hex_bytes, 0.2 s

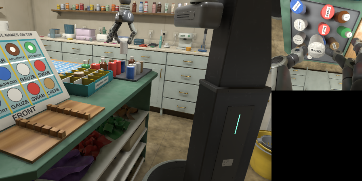R -69 95 1222, 0 100 0, -97 0 25, 41, tips 0 -34 175, 30 95 176, 0 31 177, -30 99 175. Base. Camera 1109, 2 33 95, 100 -5 0

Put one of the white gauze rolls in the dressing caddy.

A2E8DB7F87F7811803D38800800800800800800800800800800800800800800800
